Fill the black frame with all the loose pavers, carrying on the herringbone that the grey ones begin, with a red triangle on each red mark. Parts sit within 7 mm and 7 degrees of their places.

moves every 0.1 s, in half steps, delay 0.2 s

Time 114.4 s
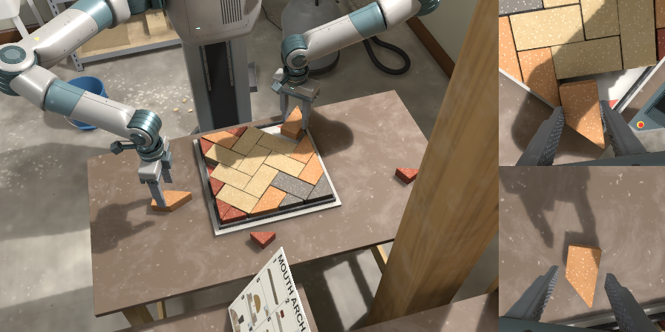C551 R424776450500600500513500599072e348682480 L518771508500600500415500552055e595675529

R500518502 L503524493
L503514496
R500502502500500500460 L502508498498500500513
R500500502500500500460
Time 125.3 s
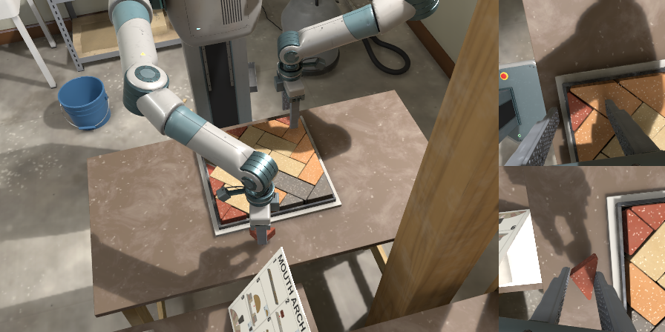C551 R491775415500600500501500600038e426692468 L516773517500600500523500403072e593676526

R448464584500432500500 L599410525e583458635
R433478606502412500500 L593420525e571472631
R423490620504400501500 L572440519e550484601
R420496625504394501500 L548460513
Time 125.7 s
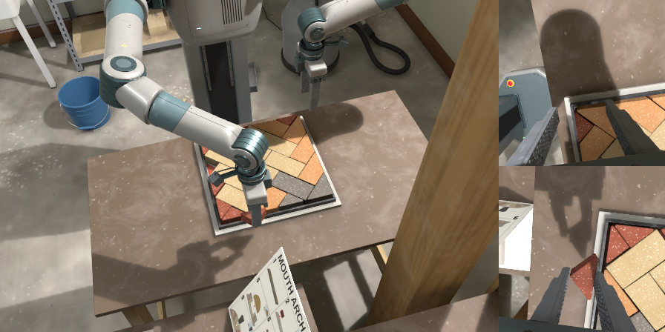C551 R485767425500600498473501596038e415683467 L532758521499600500523500403072e606667546

R418500625504392501500 L525478507
R418500625504392501500e402486510
R420502625502394500500
R422502626502394502500
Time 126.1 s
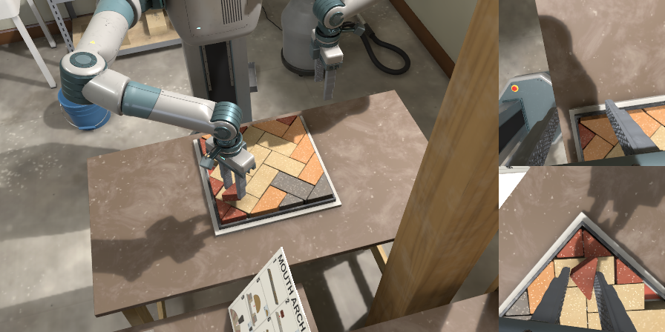C551 R472766446500600499421501562038e394679467 L540751523499600500523500403072e613665561

R424506622502400502500
R431508609502408502500
R445508585502428502500
R462508560504450503500
